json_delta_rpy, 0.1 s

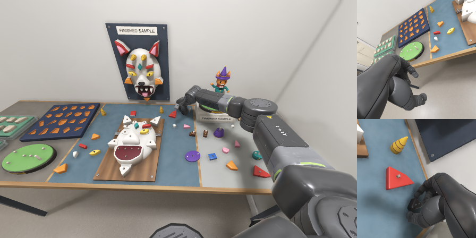R 686 -290 16, 6 -18 -98, 96 29 0, 21, tips 15 21 125, 15 72 126, 7 44 74, -10 40 66, -22 39 60. L 274 419 225, 0 0 -100, -100 0 0, 24, tips 15 -20 124, 15 -74 125, 6 -44 74, -10 -40 66, -21 -39 59. Base. Camera 90 -29 551, 69 -27 -68, -35 -94 1

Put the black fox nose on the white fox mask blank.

{"right": {"grip": 0.19, "thumb": {"thumb_x": -0.1, "thumb_y": 3.9, "thumb_z": 0.0}, "index": {"index_x": -0.2, "index_y": -3.8, "index_z": 0.2}}}
